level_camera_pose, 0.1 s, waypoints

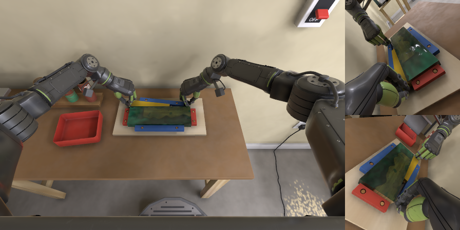R 71 587 460, -1 100 1, -100 -1 -1, 0, tips 15 42 123, 24 50 125, 6 49 124, -10 41 60, -21 40 55. L -193 586 458, 0 100 1, -100 0 0, 0, tips 15 -39 124, 23 -49 125, 5 -45 122, -10 -41 60, -22 -40 55. Base. Head 0 56. Camera 1397, 0 83 56, 100 0 0
R518647365499600501400499499000t500500500i500500500m500500500r500500500l500500500 L452646364500600501400500500000t500500500i500500500m500500500r500500500l500500500 B500500500 E500500

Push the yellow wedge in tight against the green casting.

R517647365500600501400500500000t500502499i500499499m500499500 L454647364500600501400500500000t501496499m500494503r500500499l500500501 E504499
